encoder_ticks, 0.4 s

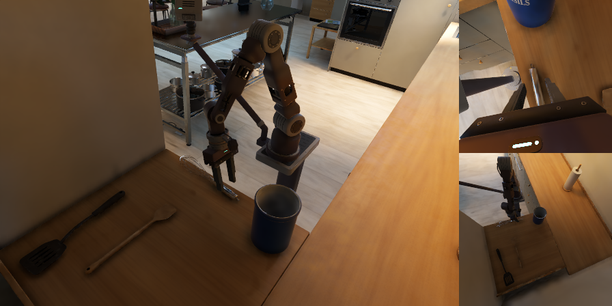R joints 23 22 6 128 20 36 61, 370 -66 51, 1 24 -97, 100 -7 0, 48. Camera 931 341 730, -64 -46 -62, -61 79 5
2304,2293,2116,3500,2274,2457,2739,48

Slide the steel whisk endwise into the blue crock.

2312,2351,2128,3521,2299,2379,2706,48
